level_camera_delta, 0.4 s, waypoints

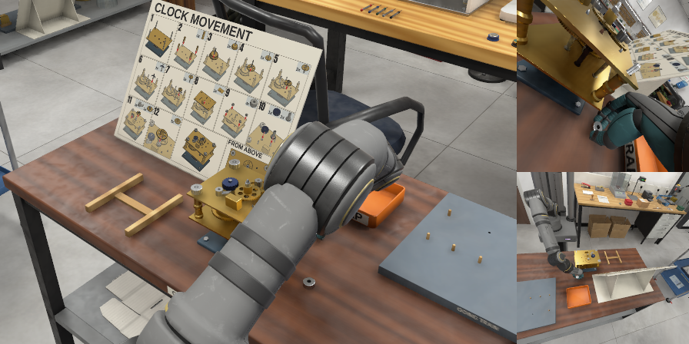R 93 689 816, 1 100 0, -58 0 81, 11, tips 12 26 104, 20 51 105, 5 49 105. Base. Camera 702, 0 57 82, 100 1 0

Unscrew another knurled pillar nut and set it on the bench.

R501485500500501500506t500497500i500504500m500504500 B500500500
